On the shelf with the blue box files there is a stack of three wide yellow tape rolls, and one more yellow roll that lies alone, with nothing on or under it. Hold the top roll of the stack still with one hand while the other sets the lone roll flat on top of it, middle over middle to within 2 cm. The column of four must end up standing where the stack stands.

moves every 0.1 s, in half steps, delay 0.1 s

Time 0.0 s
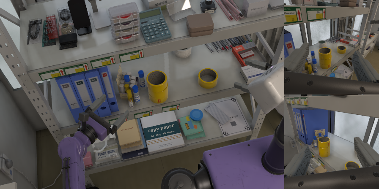C553 R573743445415507553550479584094e695718385 L460739414560507580578515440094e449728289

hold
R494510504498498500500 L507506510502502496500
R485526509494498500500 L516516523505506492500
R471546518490496501500 L529534542509512485500
R462566527484494501500 L542552559511514479500
R458578535482492499500 L550566567511510477500
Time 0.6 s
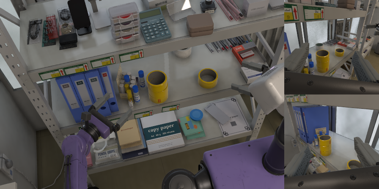C553 R570748447414509551549483586094e693716390 L464742419564500577576513437094e446730294

R460584539480492497500 L554574565509506477500
R469584544478494493500 L556578561505500482500
R477584548477496491500 L556582559501494484500
R483584553477500489500 L554584559499488486500
R490584557479502485500 L552588559495482490500
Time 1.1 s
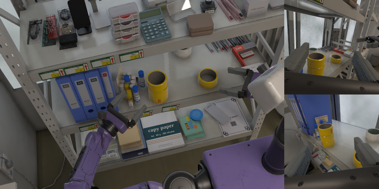C553 R562767456412520544544496590094e681717406 L476759433565486575576504435094e438728315

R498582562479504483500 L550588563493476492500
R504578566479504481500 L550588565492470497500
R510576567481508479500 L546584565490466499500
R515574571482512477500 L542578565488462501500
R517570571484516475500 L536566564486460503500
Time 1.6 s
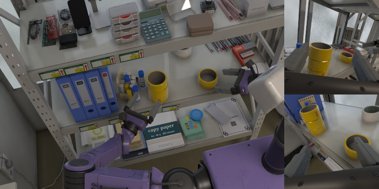C553 R562785471418538542547504588094e672721414 L487778448548487587588498452094e437726342

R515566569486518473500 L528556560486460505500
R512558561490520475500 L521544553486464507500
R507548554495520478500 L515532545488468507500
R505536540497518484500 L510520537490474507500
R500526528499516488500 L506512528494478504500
